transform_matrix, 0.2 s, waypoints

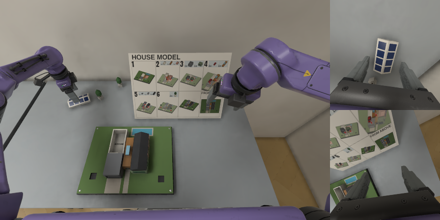R 423 -200 1043, 29 4 -96, -25 -96 -11, 80. L 633 434 861, 0 0 -100, 91 41 0, 76. Base. Head -1 55. Camera 122 -2 1435, 57 -1 -82, -3 -100 0
right matrix: 0.926 -0.248 0.285 0.423 -0.270 -0.962 0.041 -0.200 0.264 -0.115 -0.958 1.043; gripper: 0.080
left matrix: -0.405 0.914 -0.001 0.633 0.914 0.405 -0.002 0.434 -0.001 -0.002 -1.000 0.861; gripper: 0.076
base: 0.000 0.000 0.000
head: -0.025 0.959

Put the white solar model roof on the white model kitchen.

right matrix: 0.926 -0.248 0.285 0.424 -0.270 -0.962 0.041 -0.200 0.264 -0.115 -0.958 1.043
left matrix: -0.406 0.914 0.001 0.633 0.914 0.406 0.000 0.435 0.000 0.001 -1.000 0.858
